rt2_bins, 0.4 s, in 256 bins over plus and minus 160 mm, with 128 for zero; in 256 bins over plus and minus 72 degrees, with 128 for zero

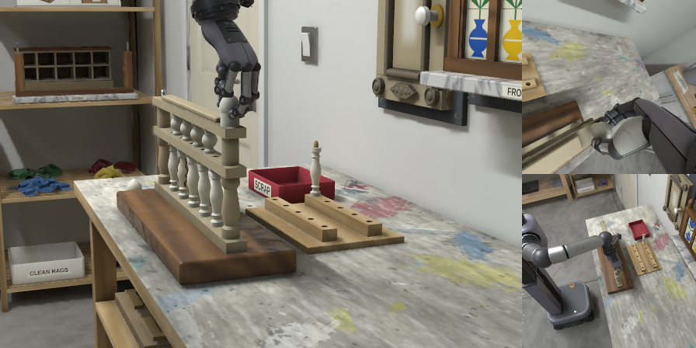R 513 -352 238, -10 29 -95, 31 -90 -31, 22, tips 14 20 104, 20 55 105, 5 55 106, -8 34 51. Base. Camera 166 -1393 364, 34 92 -20, 94 -35 0

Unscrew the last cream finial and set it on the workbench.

0 129 129 128 128 128 217 233 128 128 128 128 128 128 128 128 128 128 128 126 128 128 128
